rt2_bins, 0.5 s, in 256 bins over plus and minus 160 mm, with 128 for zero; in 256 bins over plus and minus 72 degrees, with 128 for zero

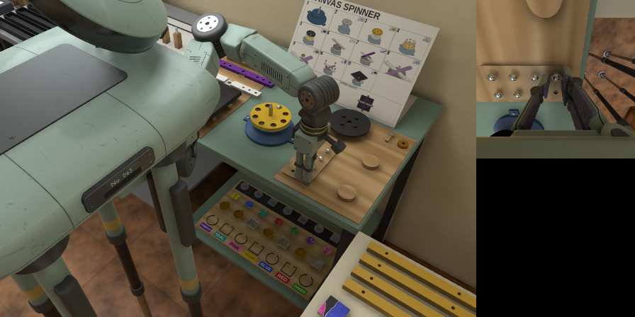R 485 -224 33, 0 0 -100, -100 1 0, 20. Base. Camera -212 -548 836, 55 44 -71, 61 -79 -1

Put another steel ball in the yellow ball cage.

0 128 128 125 128 128 128 229 128 128 128
